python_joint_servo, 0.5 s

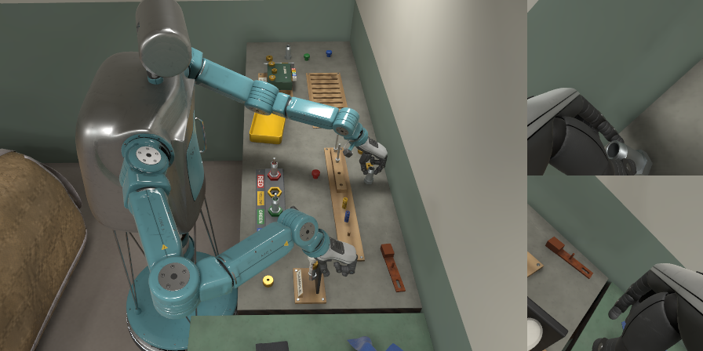R joints 75 74 -72 113 59 -61 44, 509 -360 167, -1 0 -100, 100 0 -1, 17, tips 15 25 124, 15 69 126, 6 44 74. L joints 65 3 -44 45 19 -60 32, 692 106 52, 0 0 -100, -100 0 0, 9, tips 15 -29 124, 15 -62 125, 7 -44 69. Torso joints 305. Base. Camera 339 -998 1139, 0 71 -71, 100 -1 -1
right.servo_j([1.303, 1.297, -1.249, 1.974, 1.023, -1.065, 0.775])
right.gripper.move(0.017)
right.move_thumb(0.015, 0.025, 0.124)
right.move_index(0.015, 0.069, 0.126)
right.move_middle(0.006, 0.044, 0.074)
left.servo_j([1.132, 0.046, -0.771, 0.790, 0.324, -1.048, 0.563])
left.gripper.move(0.009)
left.move_thumb(0.015, -0.029, 0.124)
left.move_index(0.015, -0.062, 0.125)
left.move_middle(0.007, -0.044, 0.069)
torso.move(0.305)
base.move(0.000, 0.000, 0.000)

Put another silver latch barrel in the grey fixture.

left.servo_j([1.038, 0.129, -0.787, 1.266, 0.401, -1.328, 0.494])
left.gripper.move(0.000)
left.move_thumb(0.016, -0.039, 0.122)
left.move_index(0.017, -0.052, 0.122)
left.move_middle(0.007, -0.044, 0.064)
